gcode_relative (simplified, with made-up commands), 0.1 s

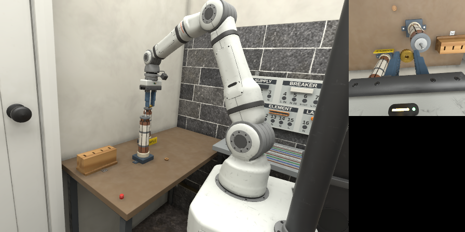R 550 -185 289, 0 0 -100, 15 99 0, 27. Base. Camera 42 585 450, 42 -88 -23, -89 -45 9

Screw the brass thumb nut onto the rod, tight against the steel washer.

G91 G1 X2.3 Y7.7 Z0.4 A0.0 B0.0 C0.0 S18.8
